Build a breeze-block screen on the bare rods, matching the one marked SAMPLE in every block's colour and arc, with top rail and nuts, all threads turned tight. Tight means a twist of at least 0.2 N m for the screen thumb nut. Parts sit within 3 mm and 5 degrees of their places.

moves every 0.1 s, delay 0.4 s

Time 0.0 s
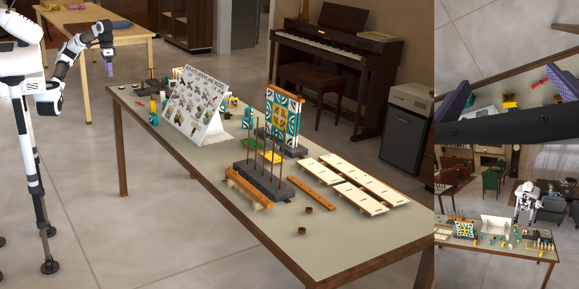C525 R362664807501600500465501594110e299648854

hold
R500499500
R500496500e500496500
R500491500e500491500
R500486500e500486500
R500483500e500483500
R500479500e500480500
R500475500e501477499
R500473500e501476499
R500476500e500477499
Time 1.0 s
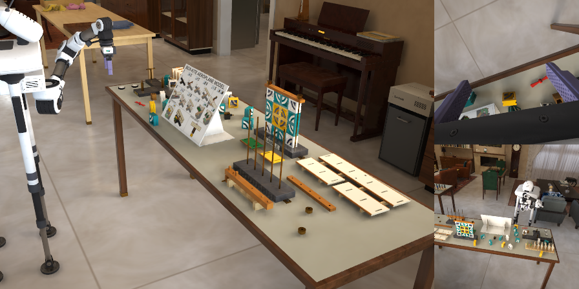C525 R363659807501600500465501594110e299643854

R500479500e500478500
R500478500e500478500
R500478500e500478500
R500478500e500478500
R500478500e500478500
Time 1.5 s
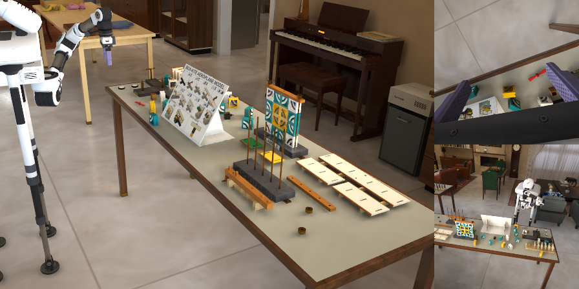C525 R362647807501600500465501594110e299632853

R500478500e500478500
R500479500e500479500
R500480500e500479500
R500480500e500479500
R500478500e500478500
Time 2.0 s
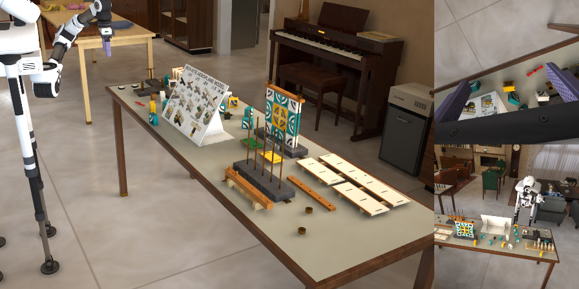C525 R362635807501600500465501594110e299620853

R500478500e500478500
R500479500e500478500
R500478500e500478500
R500478500e500478500
R500477500e501478500
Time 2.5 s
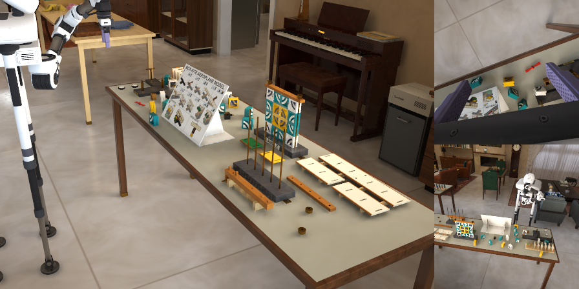C525 R363625807501600500465501593110e299610853

R500478500e500478500
R500477500e500478500
R500478500e500478500
R500479500e500478500
R500479500e500478500
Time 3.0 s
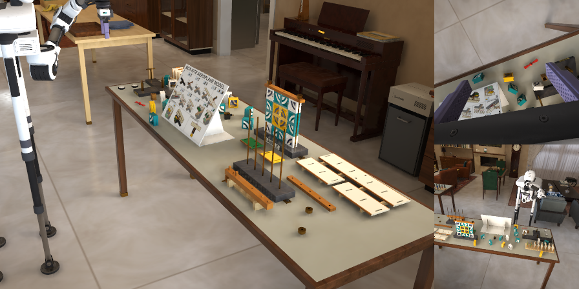C525 R362614807501600500465501594110e299598853

R500479500e500478500
R500478500e500478500
R500479500e500478500
R500479500e500479500
R500481500e500480501
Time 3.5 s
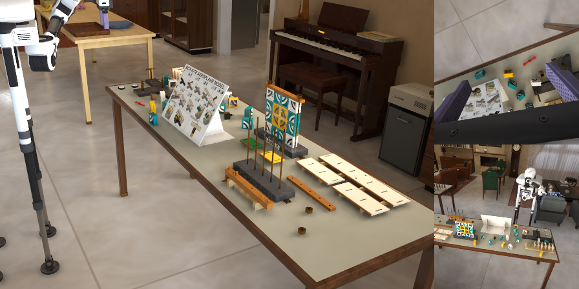C525 R362602807501600500465501594110e299587853

R500484500e499481502
R500488500e499485502
R500492500e499491501
R500497500
hold
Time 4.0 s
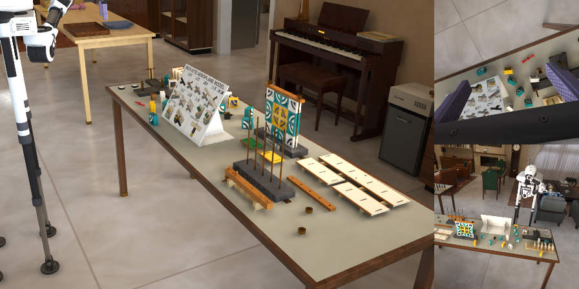C525 R362592807501600500465501594110e299577854

hold
hold
R499504503500496501471
R499509507500491501500
R498515512500486502500
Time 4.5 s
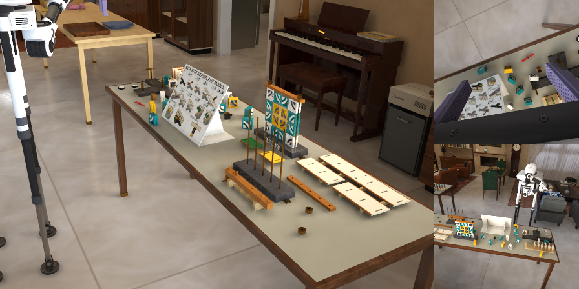C525 R363590807501600500465501593110e299575854

R497520516500482503500
R495531524501472505500e482510506
R493542532502462506500e480516509
R492550538503455507500e479519510
R492553540505452508500e479513506
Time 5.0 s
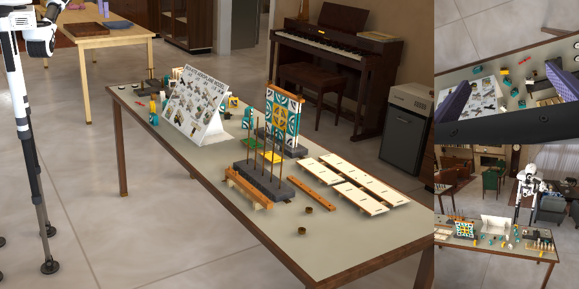C525 R362596811498600499449500586099e295576855

R491554540507451509500e480512505
R491553540508451508500
R491553541509452508500e487510503
R491554542511452508500e491509503
R491554541512452508500e497514506
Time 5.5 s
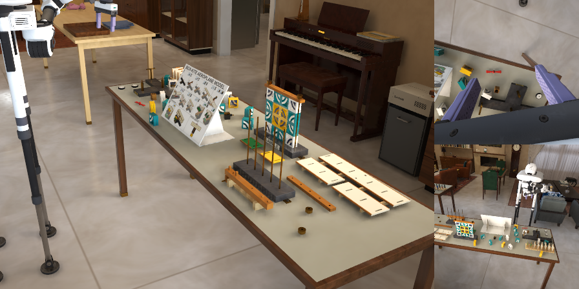C525 R358618827487599499407488535081e284583859

R491553540514452508500e500512505
R491553540515453508500
R492553541517454508500
R492551540518455508500
R493548538518458507500
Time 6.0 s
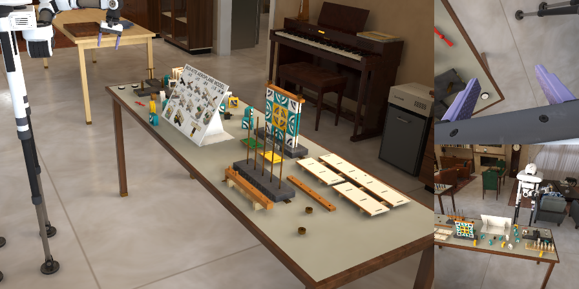C525 R354645848473596498416475451081e281589861

R494539531515467506500
R496528522511476504500
R498517513507485502500
R499511508505491501500
R500507506504494501500
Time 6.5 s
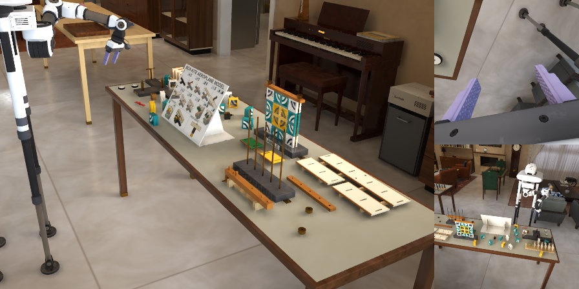C525 R349673868459591498484491402081e287594863

R500506506503494501500
R500504504
R500502501501499500500
hold
hold
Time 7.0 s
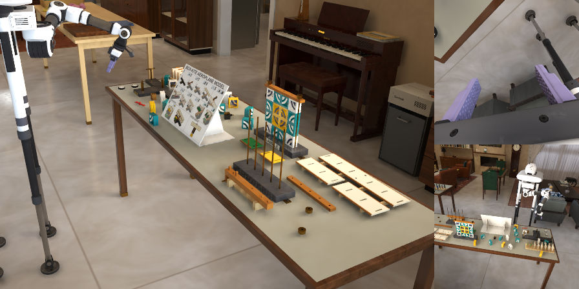C525 R348679873457590498502499400081e289597864

hold
B502499500
B506495502
B513489503
B521483505
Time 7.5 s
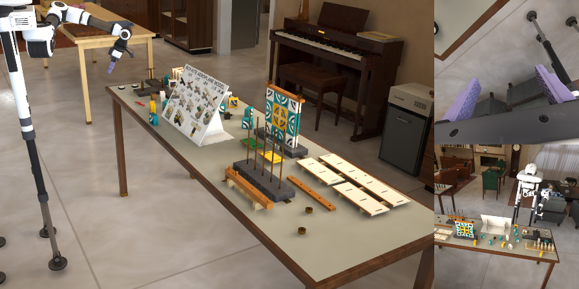C525 R348680873456590498505500400081e289597864

B528478507
B534473509
B540468510
B545464511
B549460513
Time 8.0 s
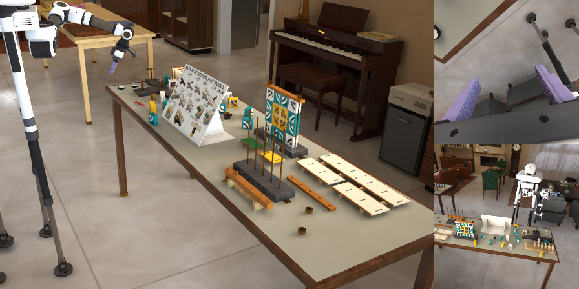C525 R354680872457590498505500400081e297597862

B553458514
B555456514
B556456514
B556455514
B556456514
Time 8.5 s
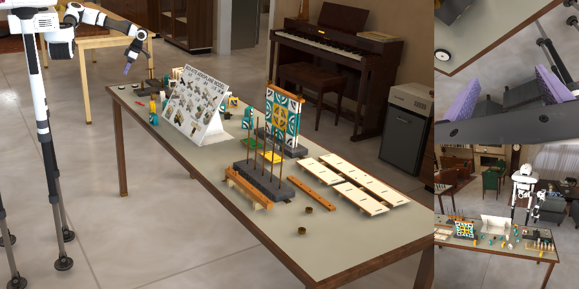C525 R376680868457590496509500400081e321597855

B554457514
B551460513
B548462512
B543465511
B538469510
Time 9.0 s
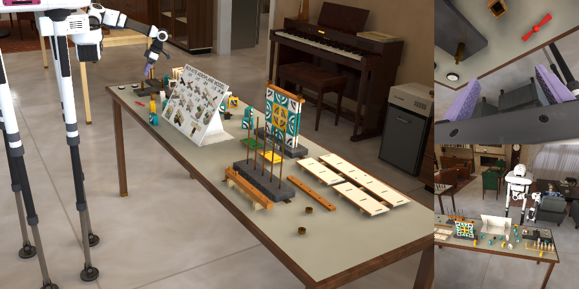C525 R405680864457590494514500401081e350597849

B532475508
B526480506
B518485505
B511491503
R499499500
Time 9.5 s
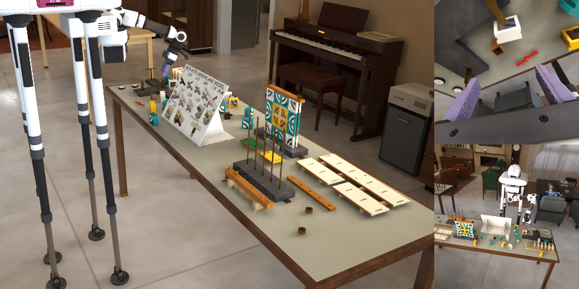C525 R428680862457590492518500402081e372597845

hold
hold
hold
hold
hold
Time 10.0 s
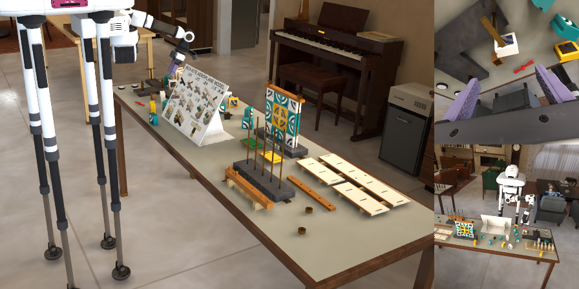C525 R435680862457590492519500402081e378597844

hold
R505507500500501500500
R510515500500502500500
R512524500500503500500
R510527500
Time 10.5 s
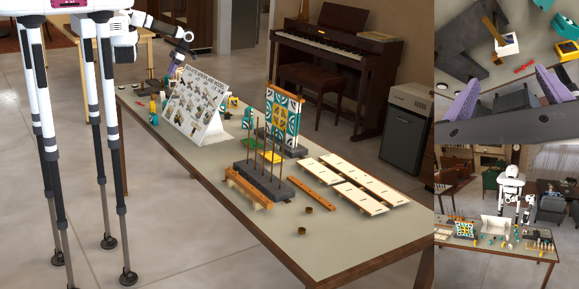C525 R435680862457590492519500402081e378597844

R505526499500502500500
R499524499
R494520499500501500500
R492516498
R495509499
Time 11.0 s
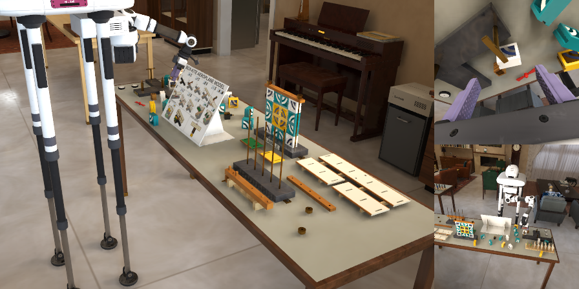C525 R439690862457590493516500401081e383603847

hold
hold
hold
R500488500
R500475499
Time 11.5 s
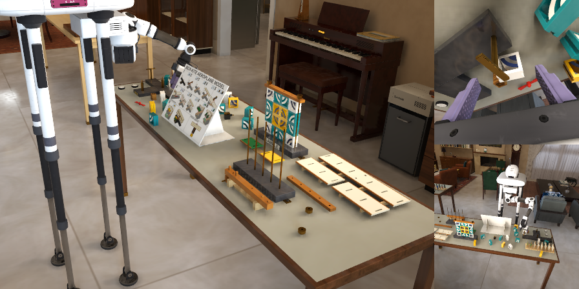C525 R437697861457590493515500401081e382607847

R501463499500498500500
R505459500500496500500
R525464503500494500500
R548474505500494500500
R564487506500494500500
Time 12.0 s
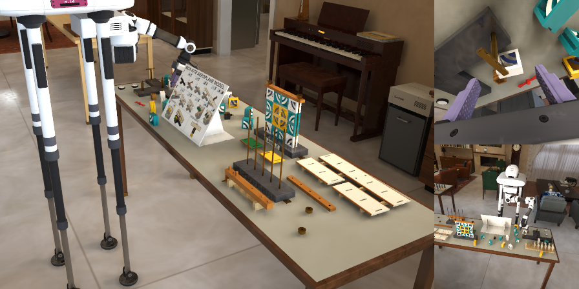C525 R437691861457590493515500401081e381602846

R567496508500495500500
R567504508500496500500
R565510508500496499500
R559518507501495499500
R548524506501495500500
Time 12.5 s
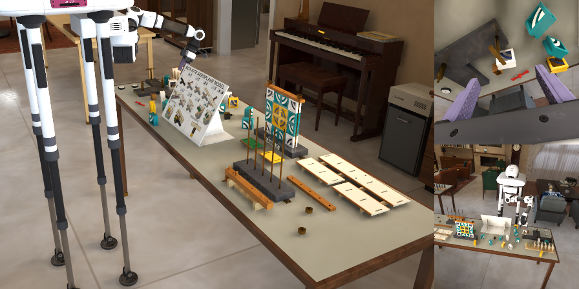C525 R456678863458590489525500403081e401601846

R531527503501497500500
R516528501501498500500
R502526499
R495522497
R494513499
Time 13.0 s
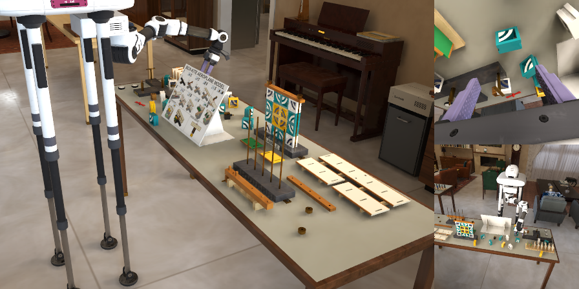C525 R485685867458590485533500406081e429614841

R497505500
hold
hold
hold
R504491501500500500509
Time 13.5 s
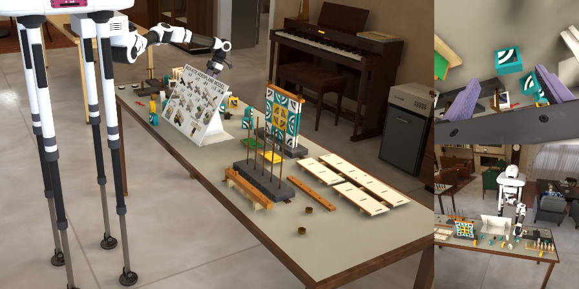C525 R485695866458590485534500406081e429618842

R508480502
R515464504
R520454506500500499500
R522449507
R519454506
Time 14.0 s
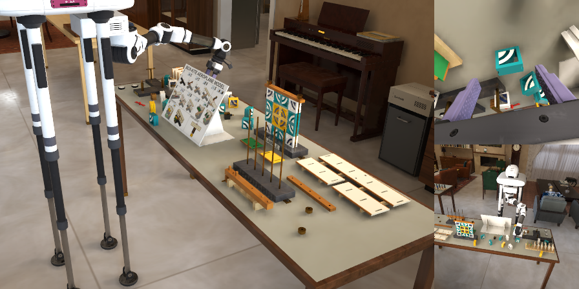C525 R486693866459590485534500406081e431617841

R514467504
R509480503
R504491502
R501496501
hold
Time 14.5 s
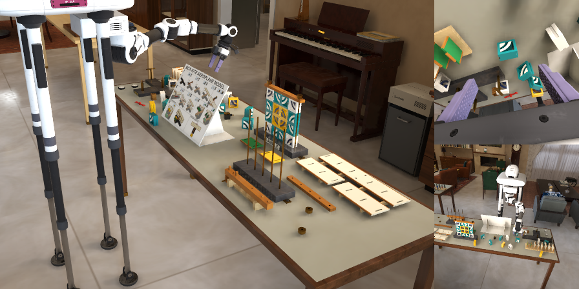C525 R495671870459590485534500406090e442610834

hold
hold
R496511499500500500483
R492523497
R486538496
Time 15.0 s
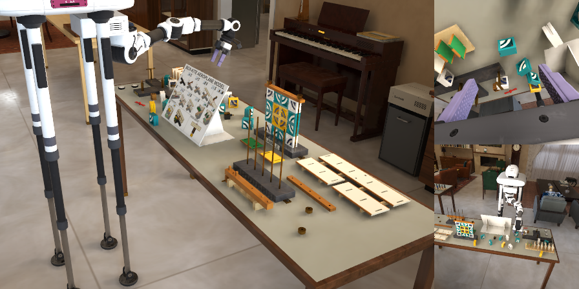C525 R497668870459590485534500406090e444610833

R484548495500501500500
R482552494
R483549494
R485540495
R487531496
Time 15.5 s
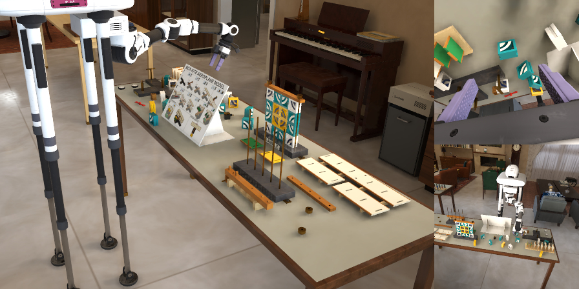C525 R492681868459590486534500406078e437614838

R489525497
R491521497
R494513498
hold
hold
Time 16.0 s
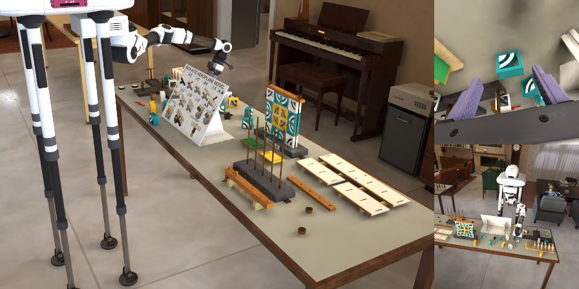C525 R486699866459590485533500406073e429621842

hold
R496509497500501501495
R491518494
R488522493
R489518496
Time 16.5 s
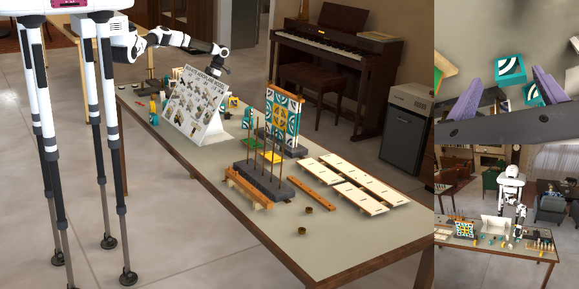C525 R483703865459590485533500406073e428622842

R493511498
hold
hold
hold
hold
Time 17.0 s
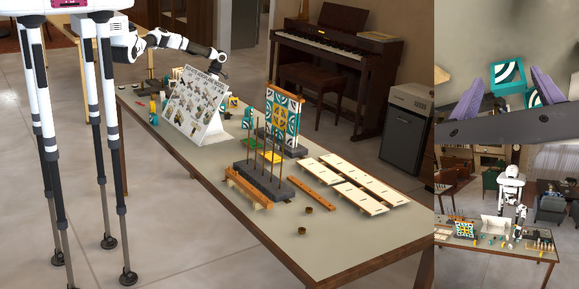C525 R479711863458590486533500405068e424625844

hold
R500500500500500500460
R500500500500500500460
R500500500500500500460
hold
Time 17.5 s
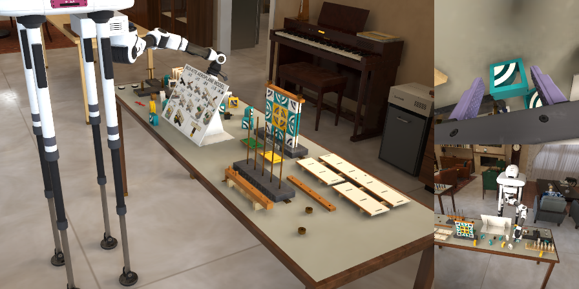C525 R479712863458590486533500405068e424625844

R500500500500500500460
R500500500500500500490
R500500500500500500490
R500500500500500500490
hold
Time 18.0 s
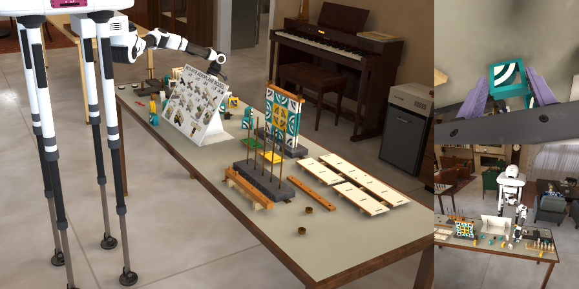C525 R479712862458590486533500405053e424625844

hold
hold
hold
hold
R501490498499501500500
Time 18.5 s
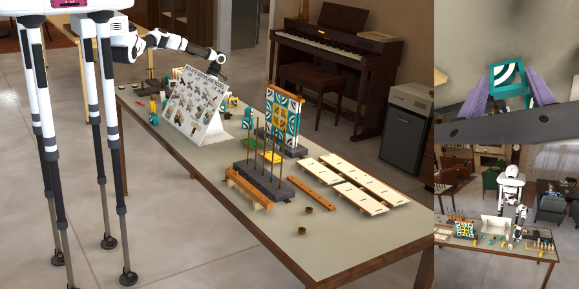C525 R479712862458590486533500405053e424625844

R502478495499503499500
R506465489498506497500
R508458482497508496500
R512452476496511495500
R514451472496513495500
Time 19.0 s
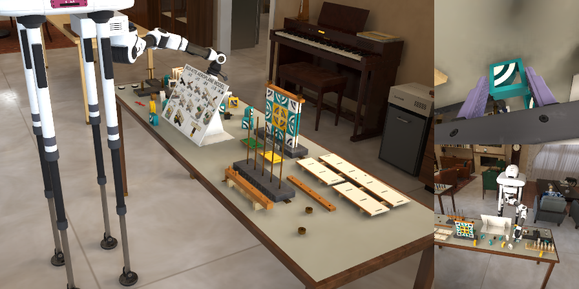C525 R479709862458590485532499405053e423623844

R515451470496515495500
R515453470496515495500
R514459473496513495500
R511467479497510496500
R506481488498506498500
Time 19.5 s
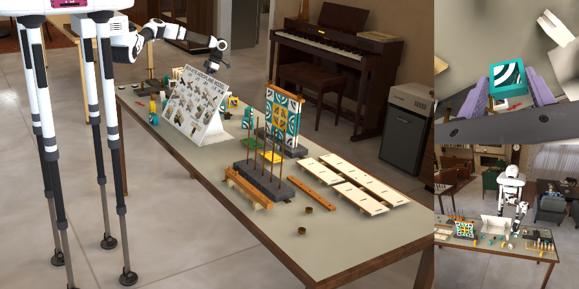C525 R485687852464592488514493401053e420609844

R503492495
hold
hold
hold
R503491494499503498500
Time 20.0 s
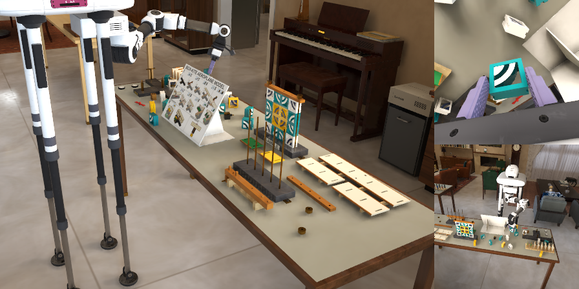C525 R490671842468594490495488401053e420602843

R507481487499507497500
R511466478498511495500
R515457472497514495500
R517450467497517494500
R519448464497519493500
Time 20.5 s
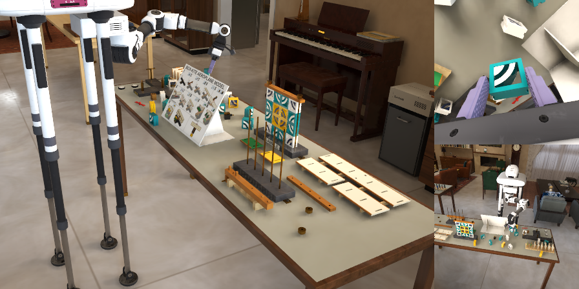C525 R491667839470595491491487401053e420601842

R520450460497521493500
R522455456498523493500
R525464451498526492500
R528472447499528491500
R530481443499530491500
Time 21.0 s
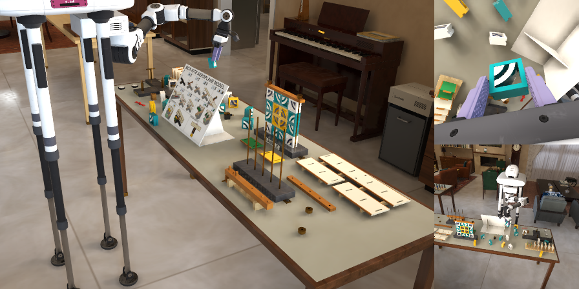C525 R499646825478597494464486408053e424591838

R531488442500531491500
R531495441501532492500
R531498441503532492500
R531500440504532492500
R531500440504532492500
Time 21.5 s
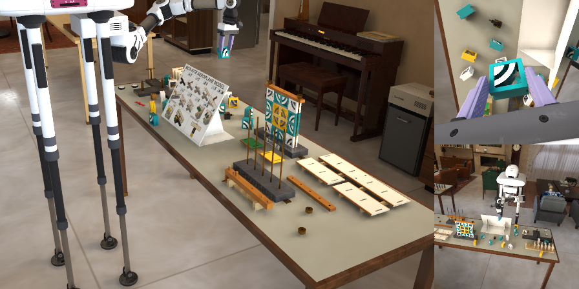C525 R514630796492600500420494440053e437586829

R531499440505532493500
R531499440506532493500
R531499440507532494500
R532498441508532494500
R532498441510532494500
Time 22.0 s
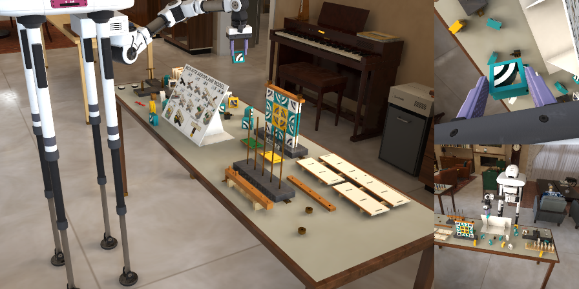C525 R528630769506600507401507487053e455587814

R532498441511531494500
R531498441512531495500
R531498441512530496500
R530498444512529496500
R527498449512526496500
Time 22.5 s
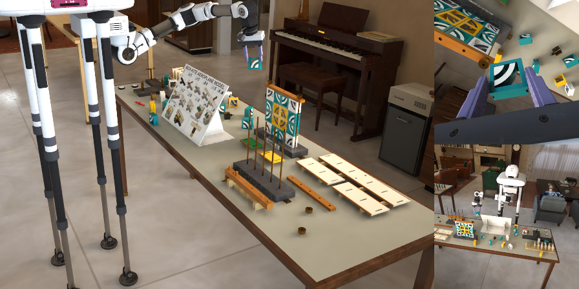C525 R544629739521597514411514543053e470587790

R521497460510520497500
R515498472508514498500
R509499487504507499500
R504499496501503499500
hold
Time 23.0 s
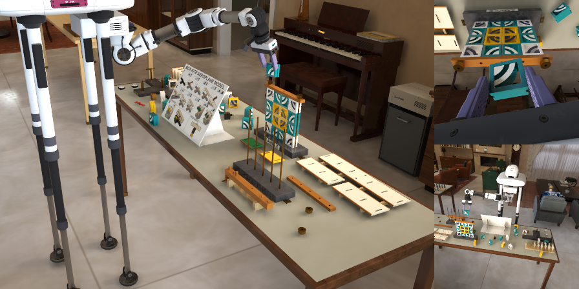C525 R559629710535592519443505582053e477589762

hold
hold
B498499500
B493494500
B486487500
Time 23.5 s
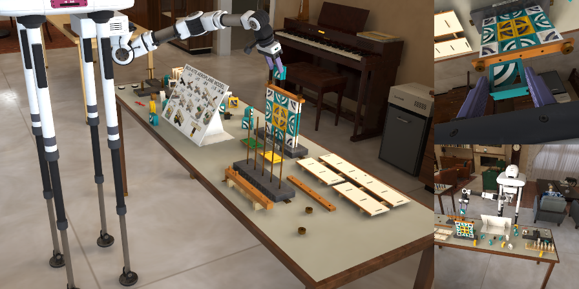C525 R562629705539590520452501588053e477590757

B478479500
R499500497501500500500 B471473500
B465467500
B460463500
B457459500
